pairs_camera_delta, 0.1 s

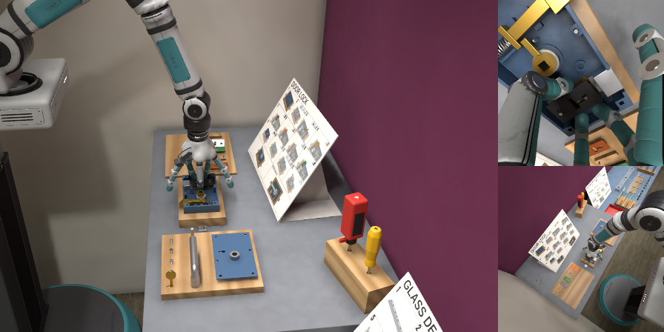R -147 42 1561, -2 83 55, -13 -55 83, 34, tips 0 -28 147, 89 -29 145, 13 19 146, -13 19 146, -89 -29 145. Base. Camera 1713, 2 -86 -51

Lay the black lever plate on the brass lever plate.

position x=+0 y=+0 z=+0 grip=+1 thumb thumb_x=+0 thumb_y=+0 thumb_z=-1 index index_x=+0 index_y=+0 index_z=+0 middle middle_x=+1 middle_y=+0 middle_z=+0 ring ring_x=-2 ring_y=-1 ring_z=+0 little little_x=+0 little_y=+0 little_z=+0 | base forward=+0 left=+0 turn_left=+0.0
